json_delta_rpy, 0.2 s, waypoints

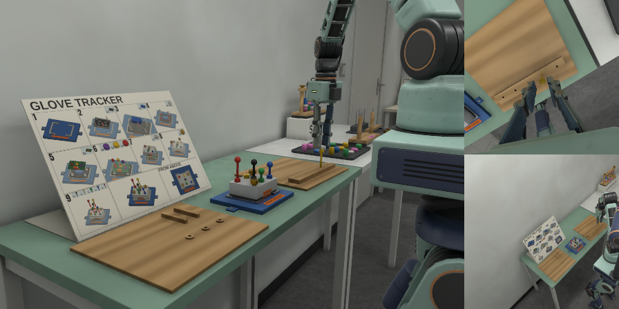R 375 -350 930, 1 0 -100, -35 -94 0, 28. Base. Camera -53 812 1147, 54 -82 -22, -83 -55 1

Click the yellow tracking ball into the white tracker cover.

{"arm": {"position": {"x": 0.0, "y": 0.0, "z": -18.0}}, "base": {"forward": 0.1, "left": 0.5, "turn_left": 0.0}}
